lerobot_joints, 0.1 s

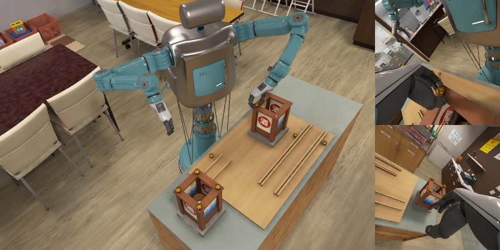R joints 108 89 -88 131 75 -74 44, 400 -360 1156, 0 0 -100, 100 0 0, 46, tips 15 16 124, 21 77 125, 5 77 125. L joints 118 49 -126 115 128 -41 -53, 384 142 1053, 0 1 -100, 6 100 1, 24, tips 15 -28 124, 24 -67 125, 6 -67 125. Torso joints 381. Base. Camera 1280 -565 2101, -65 22 -73, 42 90 -10
{"right_j1.pos": 108.3, "right_j2.pos": 89.4, "right_j3.pos": -88.3, "right_j4.pos": 131.4, "right_j5.pos": 75.4, "right_j6.pos": -74.1, "right_j7.pos": 44.0, "right_grip.pos": 48, "right_thumb_x.pos": 15.1, "right_thumb_y.pos": 16.2, "right_thumb_z.pos": 124.0, "right_index_x.pos": 20.7, "right_index_y.pos": 77.0, "right_index_z.pos": 125.1, "right_middle_x.pos": 4.6, "right_middle_y.pos": 76.7, "right_middle_z.pos": 125.3, "left_j1.pos": 117.9, "left_j2.pos": 48.7, "left_j3.pos": -126.1, "left_j4.pos": 114.8, "left_j5.pos": 127.9, "left_j6.pos": -40.6, "left_j7.pos": -52.5, "left_grip.pos": 25, "left_thumb_x.pos": 15.5, "left_thumb_y.pos": -27.8, "left_thumb_z.pos": 123.9, "left_index_x.pos": 23.9, "left_index_y.pos": -66.5, "left_index_z.pos": 125.2, "left_middle_x.pos": 6.3, "left_middle_y.pos": -67.1, "left_middle_z.pos": 124.6, "t1.pos": 380.8, "forward.pos": 0.0, "left.pos": 0.0, "turn_left.pos": 0.0}

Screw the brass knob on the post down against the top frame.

{"right_j1.pos": 108.4, "right_j2.pos": 89.2, "right_j3.pos": -88.3, "right_j4.pos": 131.3, "right_j5.pos": 75.4, "right_j6.pos": -74.3, "right_j7.pos": 44.1, "right_grip.pos": 48, "right_thumb_x.pos": 15.5, "right_thumb_y.pos": 15.6, "right_thumb_z.pos": 124.2, "right_index_x.pos": 20.7, "right_index_y.pos": 76.8, "right_index_z.pos": 125.1, "right_middle_x.pos": 4.7, "right_middle_y.pos": 76.8, "right_middle_z.pos": 125.3, "left_j1.pos": 123.8, "left_j2.pos": 49.4, "left_j3.pos": -133.0, "left_j4.pos": 120.4, "left_j5.pos": 120.2, "left_j6.pos": -30.8, "left_j7.pos": -35.1, "left_grip.pos": 19, "left_thumb_x.pos": 15.4, "left_thumb_y.pos": -30.8, "left_thumb_z.pos": 123.9, "left_index_x.pos": 23.9, "left_index_y.pos": -63.6, "left_index_z.pos": 125.2, "left_middle_x.pos": 6.3, "left_middle_y.pos": -63.1, "left_middle_z.pos": 124.6, "t1.pos": 380.5, "forward.pos": 0.1, "left.pos": -0.1, "turn_left.pos": 0.0}
